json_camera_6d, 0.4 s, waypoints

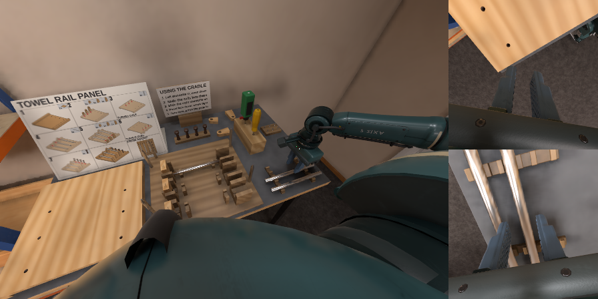R 261 60 570, 0 67 74, -34 -70 63, 33. L -481 226 283, 0 68 73, 90 31 -29, 20. Base. Head -20 48. Camera 528, 0 -67 -74
{"right": {"position": [0.261, 0.060, 0.570], "rotation": [-0.941, 0.250, -0.229, -0.339, -0.695, 0.634], "gripper": 0.033}, "left": {"position": [-0.481, 0.226, 0.283], "rotation": [0.427, -0.663, 0.615, 0.904, 0.314, -0.290], "gripper": 0.020}, "base": [0.000, 0.000, 0.000], "head": [-0.348, 0.836]}

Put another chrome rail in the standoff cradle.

{"right": {"position": [0.261, 0.091, 0.601], "rotation": [-0.938, 0.256, -0.233, -0.346, -0.693, 0.632], "gripper": 0.033}, "left": {"position": [-0.481, 0.226, 0.283], "rotation": [0.427, -0.663, 0.615, 0.904, 0.314, -0.289], "gripper": 0.020}, "base": [0.000, 0.000, 0.000], "head": [-0.348, 0.836]}
